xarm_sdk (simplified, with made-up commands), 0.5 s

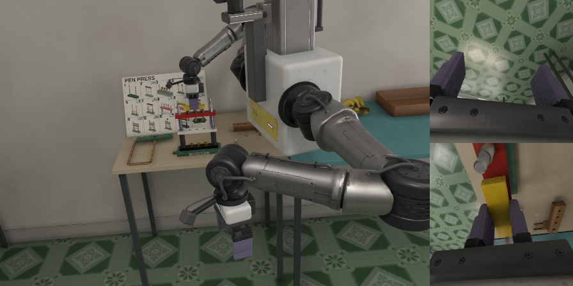R 181 -539 986, 0 0 -100, -27 -96 0, 24. L 340 420 1049, 0 0 -100, 0 -100 0, 94. Base. Camera 545 1091 1628, -23 -86 -45, -95 30 -8
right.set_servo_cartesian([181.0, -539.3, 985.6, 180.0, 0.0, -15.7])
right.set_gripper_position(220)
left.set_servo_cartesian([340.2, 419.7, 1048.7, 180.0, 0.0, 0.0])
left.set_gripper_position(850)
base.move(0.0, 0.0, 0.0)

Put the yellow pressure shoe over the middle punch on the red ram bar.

right.set_servo_cartesian([180.3, -539.3, 975.0, 180.0, -0.1, -15.7])
right.set_gripper_position(3)
base.move(-0.1, 0.0, 0.0)
